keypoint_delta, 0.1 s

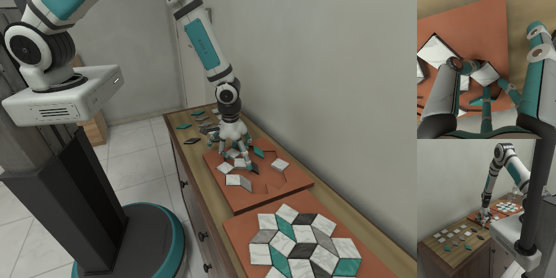R 67 472 595, 8 99 8, 73 -11 68, 50, tips 0 -34 147, 99 -32 139, 19 26 147, -19 27 147, -99 -32 140. Base. Camera 1315, -4 57 82, 100 6 0

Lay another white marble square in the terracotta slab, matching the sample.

R500491500497501498503500504t500498500i500500500m502502500r499502500l500500500 B500500500
